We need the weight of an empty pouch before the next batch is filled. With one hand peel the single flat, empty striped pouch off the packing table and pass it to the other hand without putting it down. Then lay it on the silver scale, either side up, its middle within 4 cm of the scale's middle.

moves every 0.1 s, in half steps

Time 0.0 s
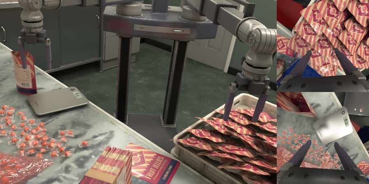C527 R410606489500600500600500504080e425543509 L584606420500600500600500503080e583543445

R501498502500500500480 L501498502500500500466
R510498493495502503500 L490498503498502501500
R520496478487504505500 L471498506496506500500
R536494461477508507500 L446498510492510502500
R548490448470510511500 L428496513489514501500
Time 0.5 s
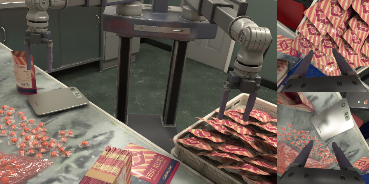C527 R415605483496599489600504499060e430543511 L576606421499600496600500498061e578543448

R555484440466512513500 L417496514488516502500
R556478439463514512500 L415496515486516503500
R555472440463514512500 L413494514486516503500
R554468443462512513500 L413494514486516503500
R551462447462512513500 L415494515488516502500
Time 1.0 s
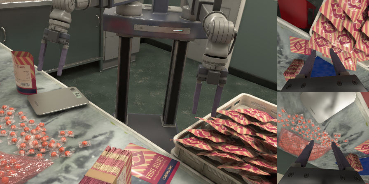C527 R429600468482590461598513485060e449543515 L555605425497599485599501484046e561543458

R551458451462512513500 L415494515488516504500
R551452455463512512500 L413492515488516504500
R550448458463512512500 L413492515488516504500
R550444461463514512500 L414492517488516502500
R550438465463514512500 L415490515488516502500
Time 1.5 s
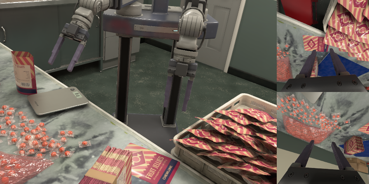C527 R440589458468573440594517471060e467543520 L535604428492597477596501472046e545543467

R551436472463512512500 L416490516488516502500
R551432476463512515500 L414490517488516504500
R551430481463514515500 L414490517488516504500
R553426484463514512500 L416490516488514502500
R549432490467510510500 L425490516489512501500
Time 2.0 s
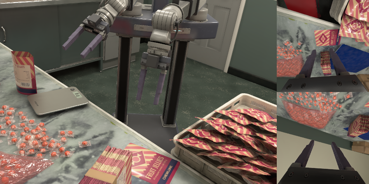C527 R454571452452545424587515454060e484543524 L511602432487593467591498458046e530543475

R540442495473508509500 L438490514492510502500
R524460499483506506500 L462494509495508503500
R511480499490504503500 L484496504
hold
L500498500
hold
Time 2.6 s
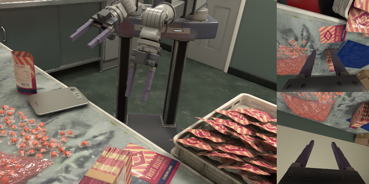C527 R459565451448535422585513449060e491543525 L504601434484592465589498454046e524543479

hold
hold
hold
L503498501
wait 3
R501502502 L501502502
R501510502e500512500 L501510502e498512501
R500522500e500524500 L500522500e498524501
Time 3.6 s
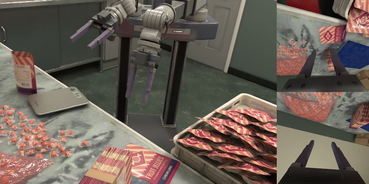C527 R458566451448535422585513449060e491544525 L504602434484592465589498454046e524544479

R500534500e500536500 L500534500e500536500
R500546500e499544498 L500546500e498544496
R503556501e499548498 L501556502e497548495
R503560501e498548496 L500560500e496548493
R500554500e499548498 L500556500e498548496
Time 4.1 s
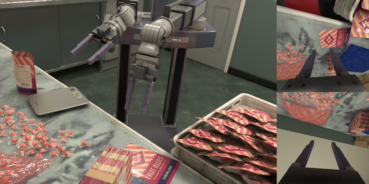C527 R459579451449536422585513449060e491555525 L504614434485593466589498454046e524555478

R500552500e497548499 L500556500e499548498
R501550502e500548500 L501554502e500548500
R503552501e500546500 L501556502e499546498
R501550502e500548500 L501554502e500548500
R500552500e499548498 L502556499e499548498
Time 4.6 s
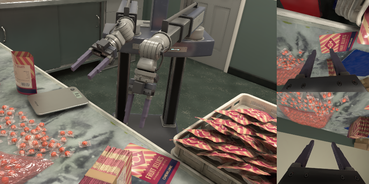C527 R458591451449536422585513449060e491567525 L504627434485593466589498454046e524567478

R500550500e500546500 L502556499e499546498
R502550499e500546500 L500554500e499546498
R501550502e500548500 L501554502e500548500
R501550502e500548500 L501554502e500548500
R501548502e500548500 L500552500e500548500
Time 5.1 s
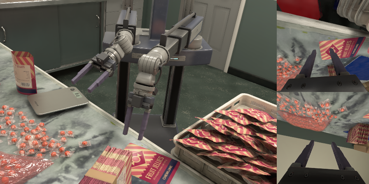C527 R458604451448536422585513449060e491580525 L504639434485593466589498454046e524580478

R502540499e501548502 L500544500e502548504
R500530500e501538502 L500532500e503538505
R500514500e501520502 L501516502e502520504
R501502502
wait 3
L500500500
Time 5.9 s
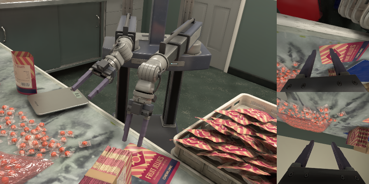C527 R458609451448535422585513449060e491587525 L504645434484592465589498454046e524587479

L500504500505500497500
L499506498509500495500
L499508498514500493500
L500510500516500492500
L500510500518500491500
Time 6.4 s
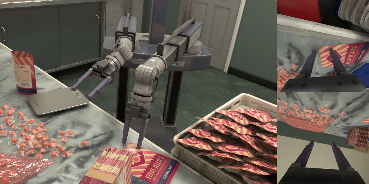C527 R458609451448534422585513449060e491587525 L504647434488595472589498454046e521587474

L500498500500500500500
L501498502
hold
hold
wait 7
L500500500502500499460
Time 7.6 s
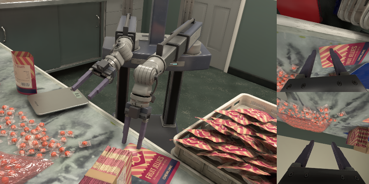C527 R458609451448534422585513449060e491587525 L504647434489595472589497454046e521587474

hold
hold
hold
hold
hold
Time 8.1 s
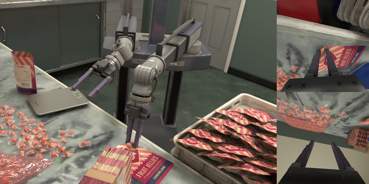C527 R459609451448534422585513449060e491587525 L504647434490596473589496454020e520587473

hold
L498500501503500501497
L500500500501500502500
L498496501497498508500
L498490501489498514500
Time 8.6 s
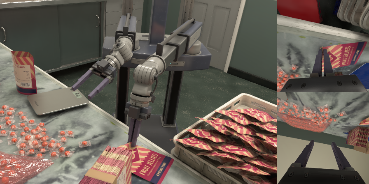C527 R458609451448534422585513449060e491587525 L504647434488595472589497454004e521587474

L496480500485496523507
L496470500482496530490
L492464502483498536504
L490460503486498539500
L489464501491500534500
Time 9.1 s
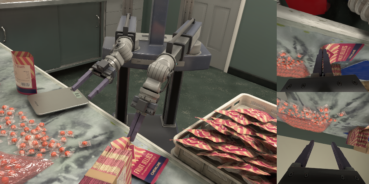C527 R458609451448534422585513449060e491587525 L502641434466585460588515456001e532587483

L494476501495500521500
L498490501499500507497
hold
L500498500500500500500
L500498500500500500506
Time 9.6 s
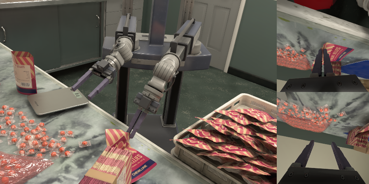C527 R458609451448534422585513449060e491587525 L501638434458581458587522455003e536587484

L501498502500500500509
L501498502
hold
hold
hold
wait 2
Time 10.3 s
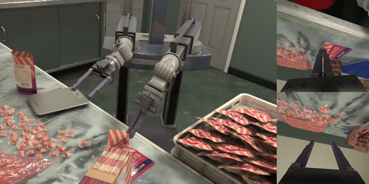C527 R459609451448534422585513449060e491587525 L501638434458581458587522455004e536587484

L500490500500500509500
L498478501498502519500
L498466501499502530500
L496458502500504536500
L492454502505506540500
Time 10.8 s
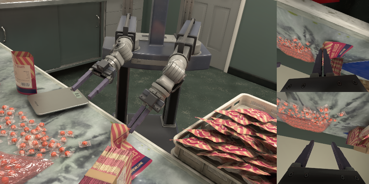C527 R458609451448534422585513449060e491587525 L500631434441570459579540454004e543587484

L489450501508508541500
L488450502511508539500
R503498501 L488450502513508538500
R515496499 L488448502517510536500
R530494498498498501500 L488448502518512536500
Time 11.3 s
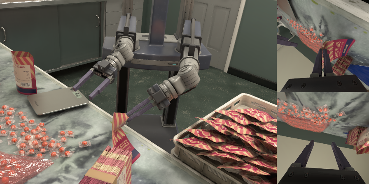C527 R459609451448534422585513449060e492587525 L497620435421553470561566455004e552587478

R549492495496496502500 L490448503520514535500
R562490497 L490448503523514531500
R567490499496498502500 L490448503525514530500
R568488501496496502500 L494448501526516529500
R566488502496496502500 L495448503525518527500
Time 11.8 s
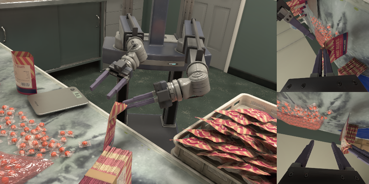C527 R476607451450531419586513451060e502587526 L495607435405531492532589466004e557587466

R565490504497496504500 L496448502526518525500
R566490506497496504500 L498448501528518524500
R567490508496496502500 L500450500530518523500
R567488508496496502500 L500450500531520520500
R564490505496496502500 L500452500530520518500
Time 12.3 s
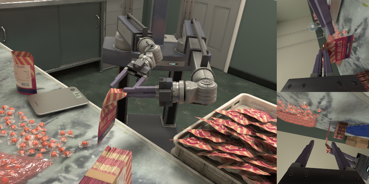C527 R493604452452527417588514454060e514587528 L495595435402512513510599487004e559587453

R554492504496496502500 L500458500525518514500
R541492501 L499468503519514510500
R523494501 L499480503510508506500
hold
hold
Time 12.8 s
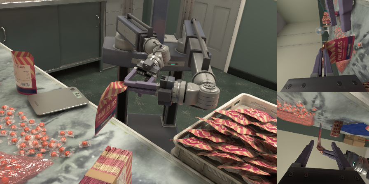C527 R500604453453526416588513455060e521587529 L495590435403504522503600498004e559587446

hold
hold
hold
R499498503 L498498501
hold
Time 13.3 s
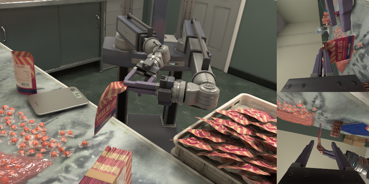C527 R500604453453526416588513455060e520587529 L494590435402504522503600498004e558587446

hold
hold
hold
hold
hold
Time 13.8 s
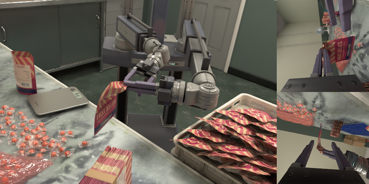C527 R500604453453526416588513455060e520587529 L494590435402504522503600498004e558587447

hold
hold
hold
hold
hold
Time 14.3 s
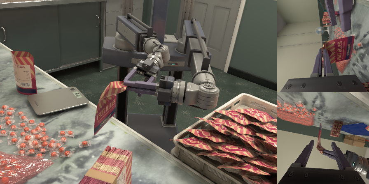C527 R500604453453526416588513455060e520587529 L494590435402504522503600498004e558587447

hold
hold
hold
hold
hold
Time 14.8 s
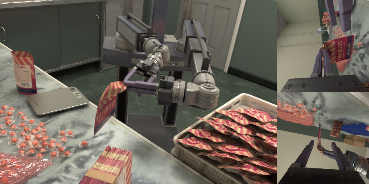C527 R500604453453526416588513455060e520587529 L494590435402504522503600498004e558587447

hold
hold
hold
hold
hold
hold
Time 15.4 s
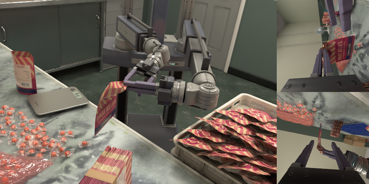C527 R500604453453526416588513455060e520587529 L494590435402504522503600498004e558587447

hold
hold
hold
hold
hold
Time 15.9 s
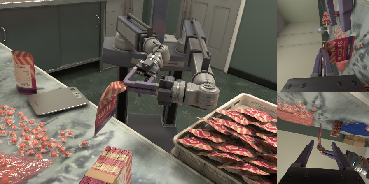C527 R500604453453526416588513455060e520587529 L494590435402504522503600498004e558587447

hold
hold
hold
hold
hold
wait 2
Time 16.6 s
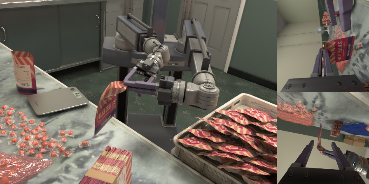C527 R500604453453526416588513455060e520587529 L494590435402504522503600498004e558587447

hold
hold
hold
hold
hold
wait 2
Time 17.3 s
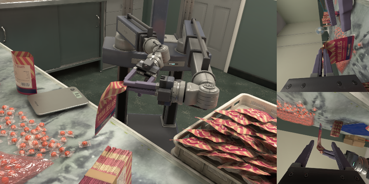C527 R500604453453526416588513455060e520587529 L494590435402504522503600498004e558587447

hold
hold
hold
hold
hold
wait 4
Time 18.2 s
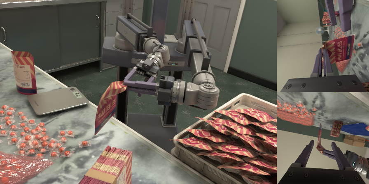C527 R500604453453526416588513455060e520587529 L494590435402504522503600498004e558587447

hold
hold
hold
hold
hold
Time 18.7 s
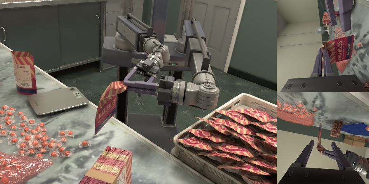C527 R500604453453526416588513455060e520587529 L494590435402504522503600498004e558587447

hold
hold
hold
hold
hold
hold
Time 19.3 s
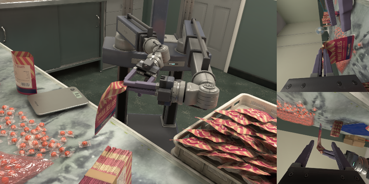C527 R500604453453526416588513455060e520587529 L494590435402504522503600498004e558587447

hold
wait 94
R490496489
R478496475497498499500
R464496460497496499500
R457496452497496499465
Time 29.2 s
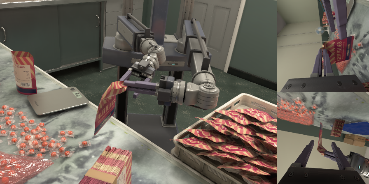C527 R496603448454525415589513456060e517587525 L494590435402504522503600498004e558587447

R453494448497496499500
R454494450496496497500
R460494458
R470496468497498499500
R484496481
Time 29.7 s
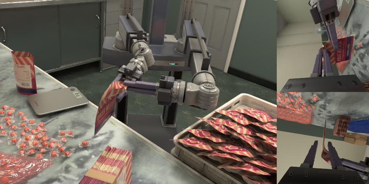C527 R485603436457524413590510458029e508587516 L494590435402504522503600498004e558587447

hold
hold
R501498502500500500475
R501498502
hold
hold
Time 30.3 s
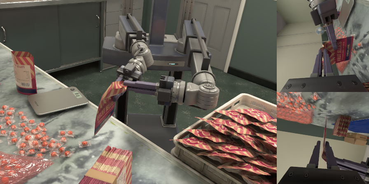C527 R484603436457524413590510458016e507587515 L494590435402504522503600498004e558587447

hold
hold
hold
hold
hold
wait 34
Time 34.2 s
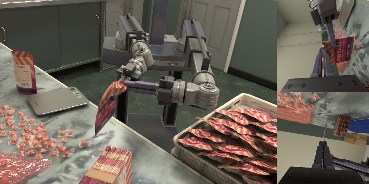C527 R484603436457524413590510458001e507587515 L494590435402504522503600498004e558587447

hold
hold
hold
hold
hold
hold
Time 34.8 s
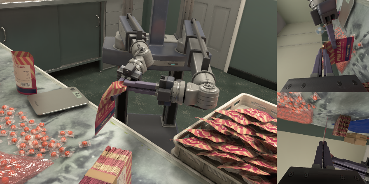C527 R484603436457524413590510458001e507587515 L494590435402504522503600498004e558587447

hold
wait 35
L500498500500500500528
hold
hold
hold
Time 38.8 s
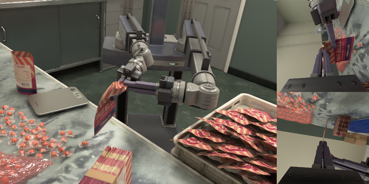C527 R484603436457524413590510458001e507587515 L494590435402504522503600498007e558587446

hold
hold
hold
hold
L501498502500500500513
R488498506503502505500 L513498500
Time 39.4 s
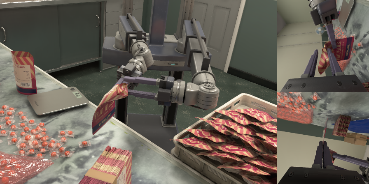C527 R484603436457524413590511458001e507587515 L494590435402504522503600498032e558587446

R470498516507506514500 L529498494
R448498527512510523500 L547498491
R434498534517514529500 L559498488
R427498538521516532500 L570496487
R425498539521518532500 L571498486
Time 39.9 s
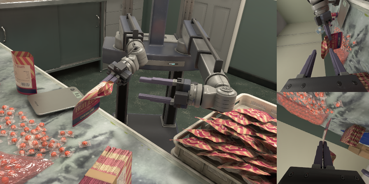C527 R470603443443524421581536453001e503587517 L508590432402504522503600498045e569587444

R430496538523518531500 L561498487
R431498540525518530500 L546498490
R434498543526516529500 L527498495
R434498543528516528500
R437498544529516526500
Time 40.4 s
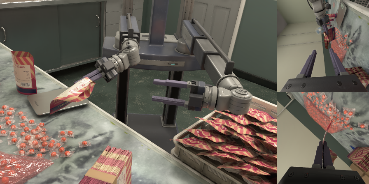C527 R453603453427524436561565454001e497587518 L516590430402504522503600498045e577587442

R440498545531518525500
R442498545530518523500
R444498545532516522500
R447500545534516518500
R451504548536516517500
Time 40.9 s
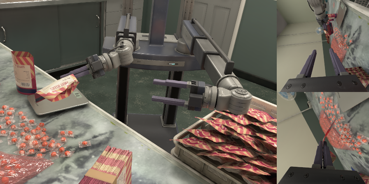C527 R438603464414525454541586469001e492587518 L516590430402504522503600498045e577587442

R456510550538516512500
R459514551538516508500
R463522551538516503500
R468526552539514498500
R474532554539512493500
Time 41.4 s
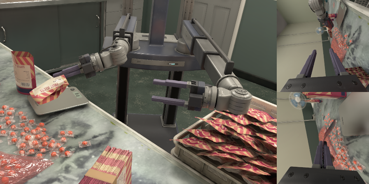C527 R429607476409532473535593492001e488587518 L516590430402504522503600498045e577587442

R477538557539510489500
R484544556537510485500
R491548556537508481500
R500552556533506476500
R505556558530504471500
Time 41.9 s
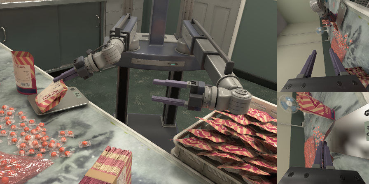C527 R426620491415552494550584520001e483587519 L516590430402504522503600498045e577587442

R512560554525504467500
R522562552522502464500
R531556543513500464500
R534548532506500468500
R532538522502500474500
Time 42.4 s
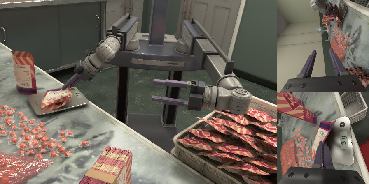C527 R432634502433574503572563530001e479587524 L516590430402504522503600498045e577587442

R527528513501500479500
R517516507500500487500
R508506503
hold
hold
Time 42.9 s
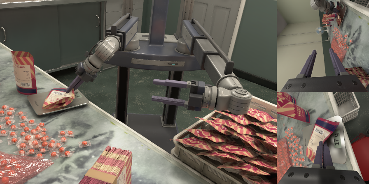C527 R435637503439579503576557530001e478587526 L516590430402504522503600498045e577587442

hold
hold
hold
hold
hold
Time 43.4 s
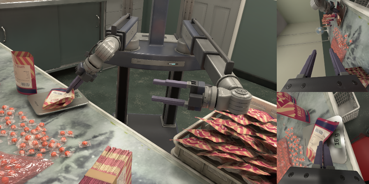C527 R435637503439579503576557530001e478587526 L516590430402504522503600498045e577587442

hold
hold
hold
hold
hold
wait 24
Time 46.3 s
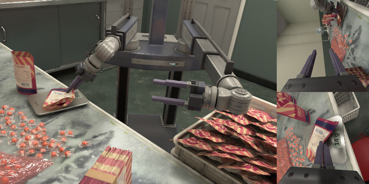C527 R435637503439579503576557530001e478587526 L516590430402504522503600498045e577587442

hold
hold
hold
hold
hold
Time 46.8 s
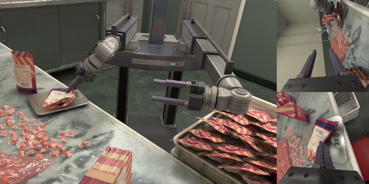C527 R435637503439579503576557530001e478587526 L516590430402504522503600498045e577587442

hold
hold
hold
hold
hold
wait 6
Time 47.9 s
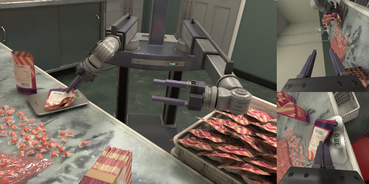C527 R435637503439579503576557530001e478587526 L516590430402504522503600498045e577587442

hold
hold
hold
hold
hold
